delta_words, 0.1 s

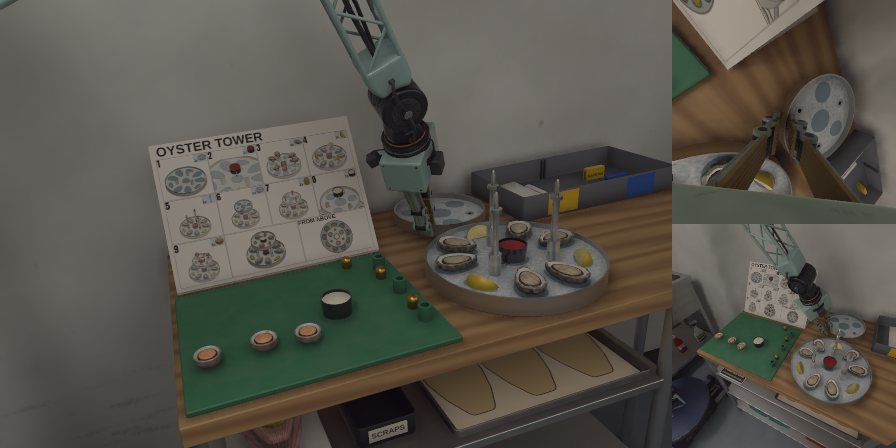R 154 473 1106, 19 89 42, 36 -46 81, 13. Base. Camera 505, -3 38 92, 100 9 0

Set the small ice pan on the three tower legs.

R right 0 tipaway 0 close 13 B500500500
